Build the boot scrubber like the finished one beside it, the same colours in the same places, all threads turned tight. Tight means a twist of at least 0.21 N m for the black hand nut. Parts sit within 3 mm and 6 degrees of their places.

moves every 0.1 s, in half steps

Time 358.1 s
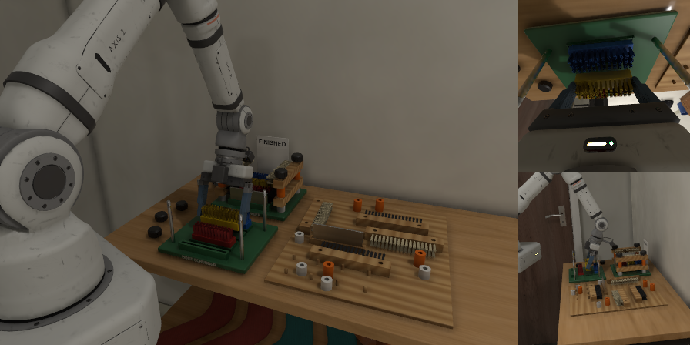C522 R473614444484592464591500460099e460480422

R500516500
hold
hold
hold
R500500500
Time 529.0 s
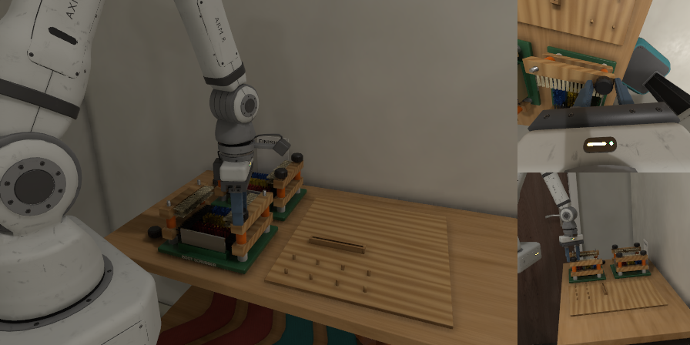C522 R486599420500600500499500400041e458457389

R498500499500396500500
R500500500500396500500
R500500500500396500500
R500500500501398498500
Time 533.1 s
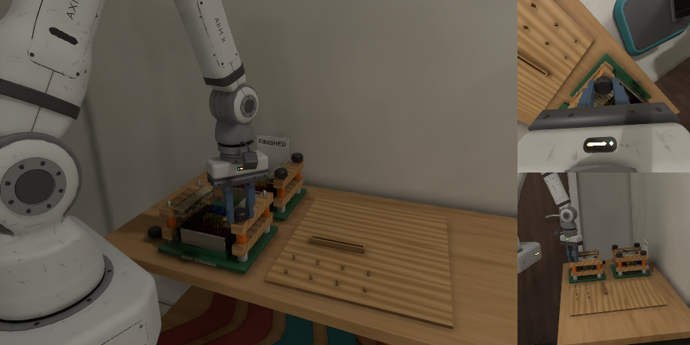C522 R486599420500600500408500461031e458457389

hold
R499500497502548501500
R499500497502586501500
R499498497500564500500
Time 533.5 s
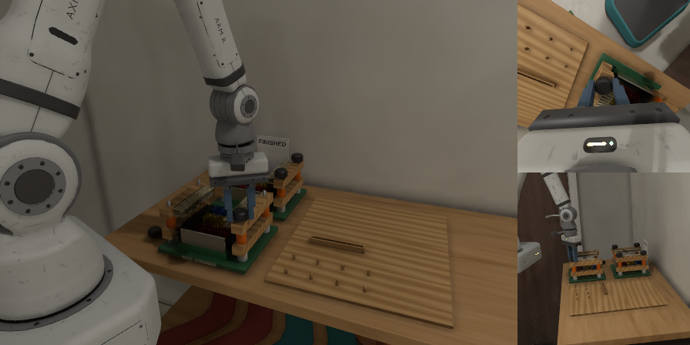C522 R486599420500600500400500492031e458457389

R498498499500524500500
hold
hold
R498498499500548500500
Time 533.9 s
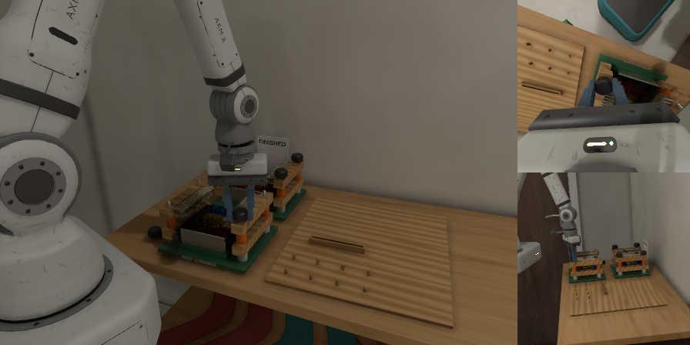C522 R486599419500600500400500502030e458457389

R498498499500586500500
R498500499500566500500
hold
hold
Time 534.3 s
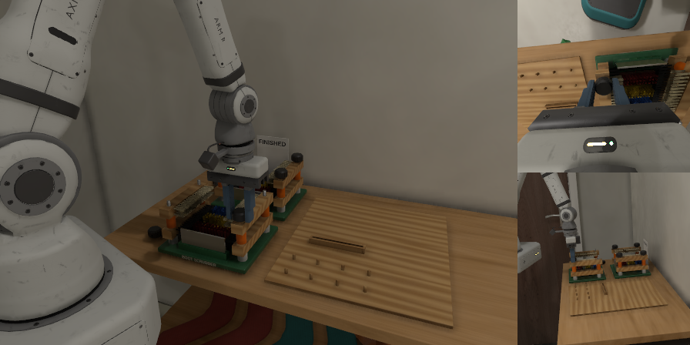C522 R486599419500600500409500542031e458457389

hold
R499498502500502500510
R499496502500502500509
hold
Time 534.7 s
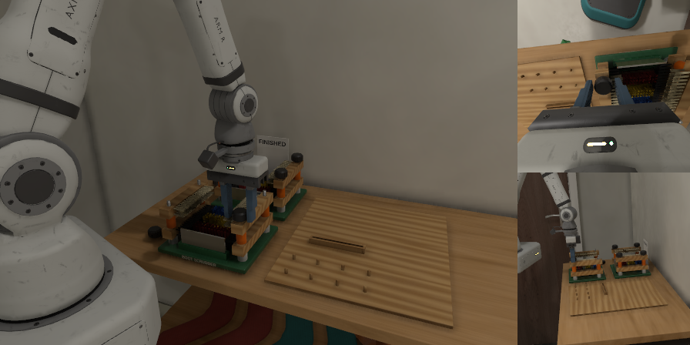C522 R486599420500600500409500542040e457457388

hold
hold
hold
hold
R501480498
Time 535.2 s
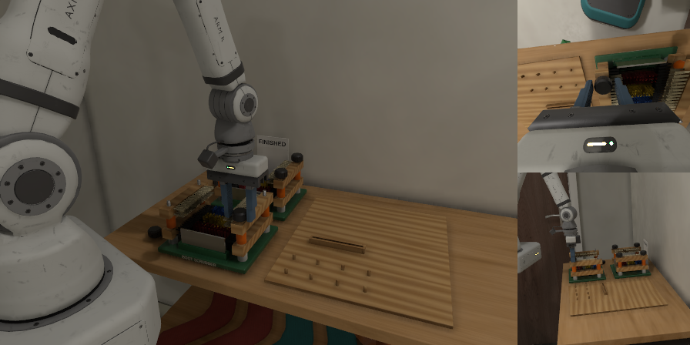C522 R486598420500600500410500543040e457457388

R498460499500498500500
R496442500500490500500
R491436505500478500508
R474436515500464500500
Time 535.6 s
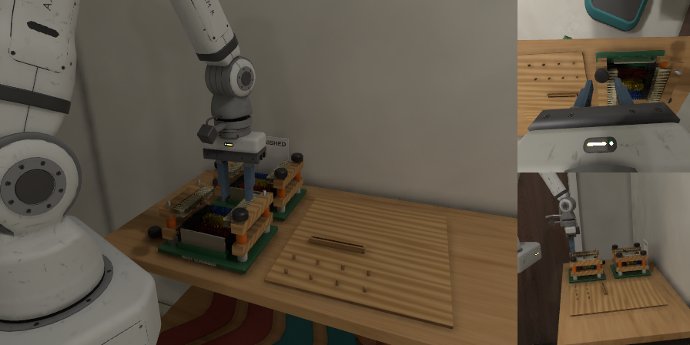C522 R485587420501600500406500535040e450452381

R454444526499454502500
R432462538499446502500
R416482549500440500500
R410504553500438500500
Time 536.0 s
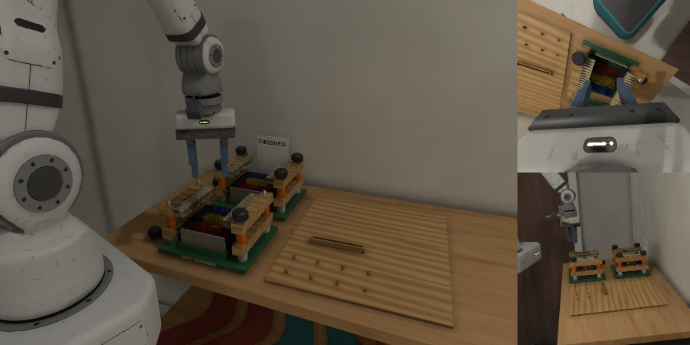C522 R469579429501600500400501490048e440449377

R410520553499438502500
R413532552499438502500
R415540551502440501500
R417550547502440501500
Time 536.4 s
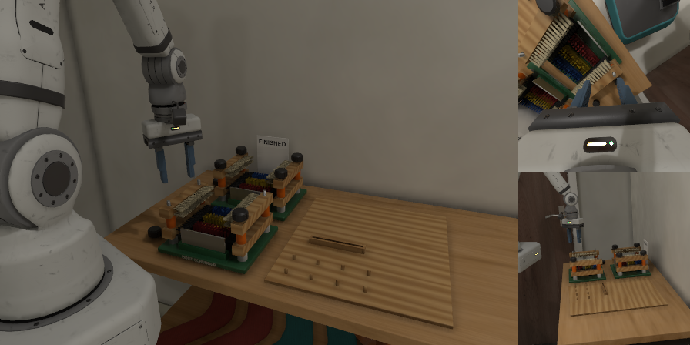C522 R450586440501600500415501447048e436451386

R421560547501438503500
R429570544499438502500
R438578539500438500500
R451582529502442501500
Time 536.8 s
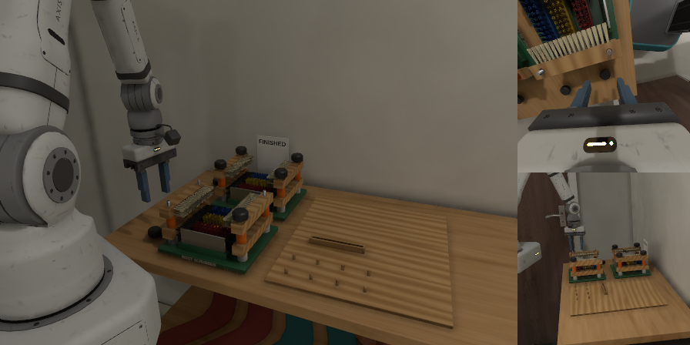C522 R436601448501600499448500414048e431458403

R465582520502448501500
R483574510502464501500
R493564506502478501500
R499548502500490500500
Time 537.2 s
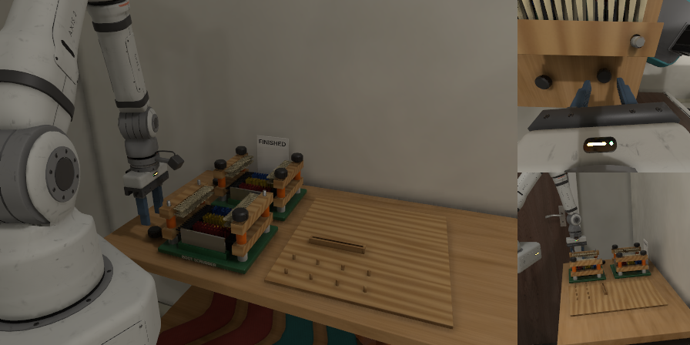C522 R432616451500600500471500404048e430469418

R500534500
R500516500
hold
hold
hold
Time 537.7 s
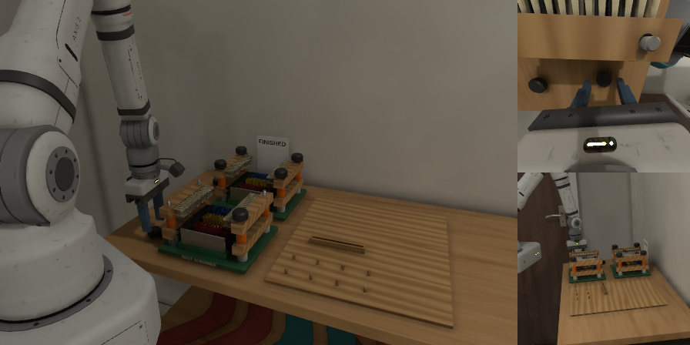C522 R432620451500600500471500404048e430472422

hold
R501512498
R501522498
R500524500500502500500
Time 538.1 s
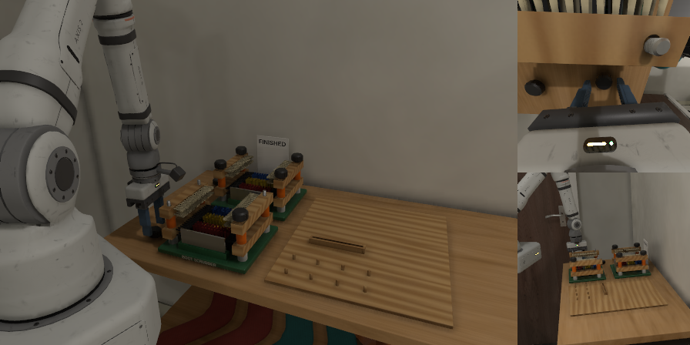C522 R432623450500600500470500404048e430474424

R500522500
R498518499
R500512500500500500460
R500506500500498500460
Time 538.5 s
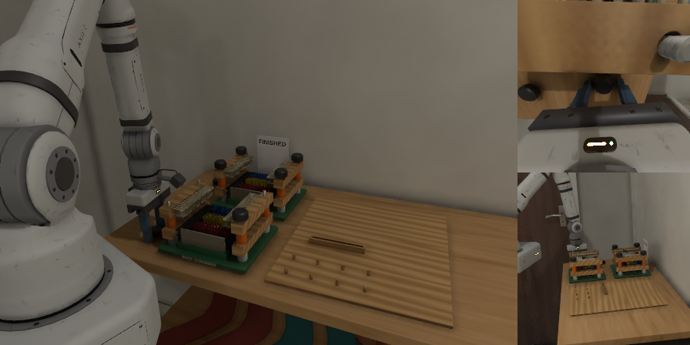C522 R432626450500600500470500405048e430477427

R501502498502498501460
R500500500502498501460
R500498500500500500463
hold
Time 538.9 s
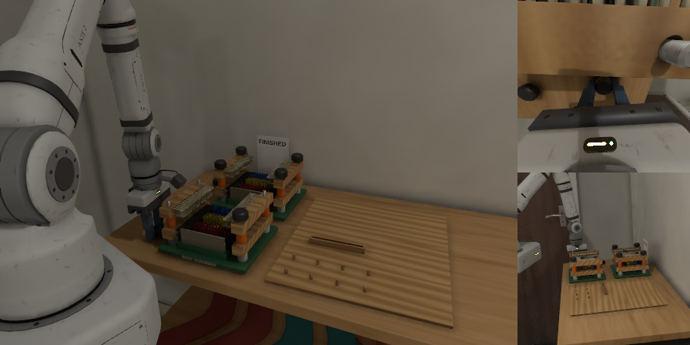C522 R432626450500600500471500404031e430477427

hold
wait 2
R500480500
R500458500
R501436498500496500500
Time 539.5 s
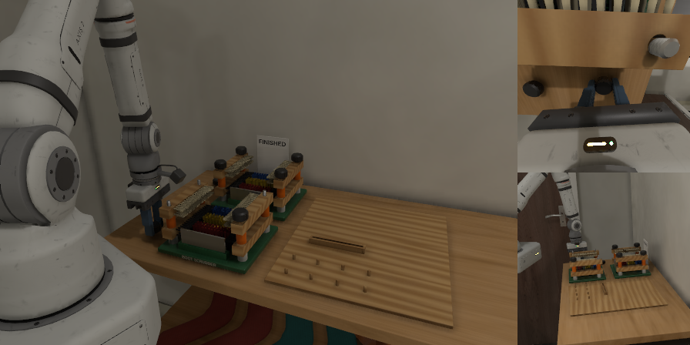C522 R432622450500600500471500404031e430473424

R501426498500492500500
R500440500500476500500
R498462499498460499500
R500470500498448499500
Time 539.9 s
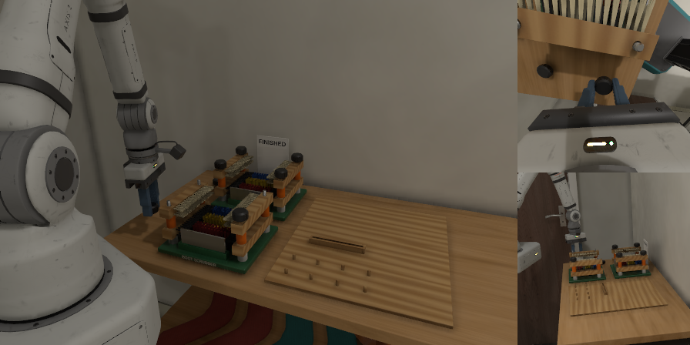C522 R432609450500600500488500401031e430465413

R503468499500440500500
R502464496500438500500
R502466496500438500500
R502466494500436500500
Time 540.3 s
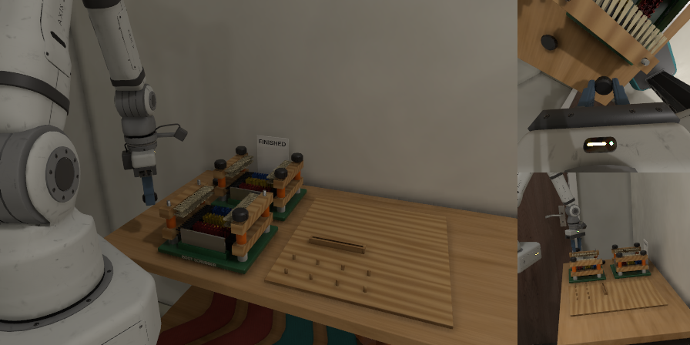C522 R432602450500600500533500406031e429460407

R504466495500436500500
R505466493498436499500
R505466493498436499500
R505466493500438500500
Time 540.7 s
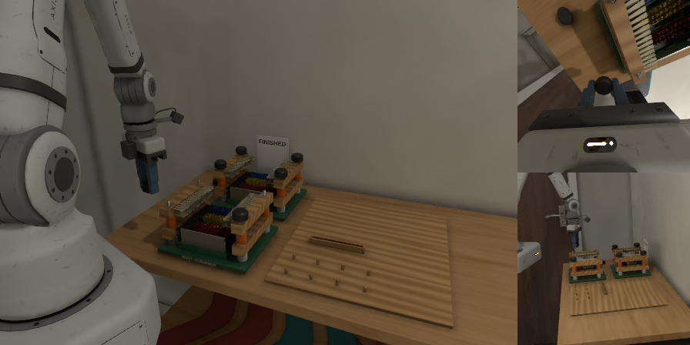C522 R433594449500600500574500432031e429456400

R506466492500438500500
R506466492500436500500
R508468491501436498500
R509470489501436498500
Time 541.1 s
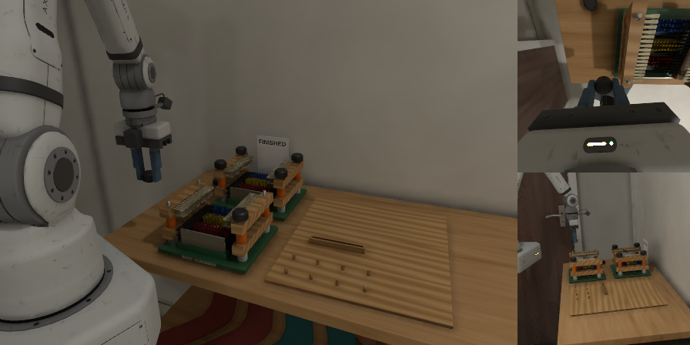C522 R435587447500600500597500474031e429453392

R509470489500436500500
R511470485498438499500
R513472484498438499500
R515478480500436500500
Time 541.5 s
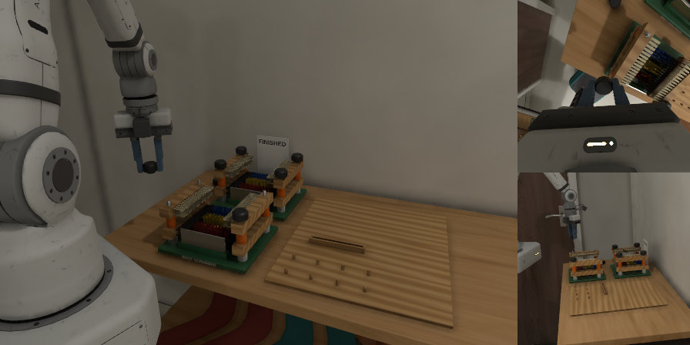C522 R437581444500600500598500521031e430450385

R517488477500436500500
R516506478500436500500
R513520484501436498500
R511530489501436498500
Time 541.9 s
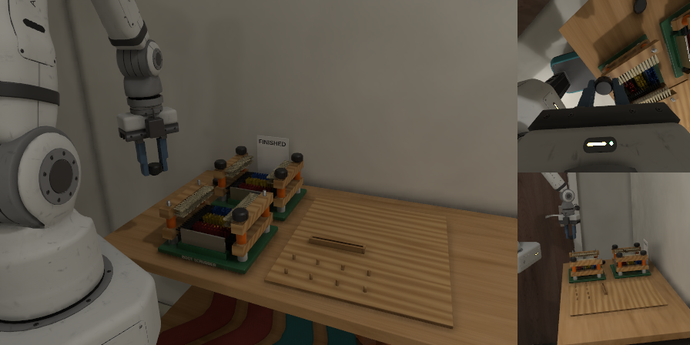C522 R441581439500600500577500564031e431449382

R506532492498438499500
R503534497500438500500
R503534499500438500500
R501530498501446498500
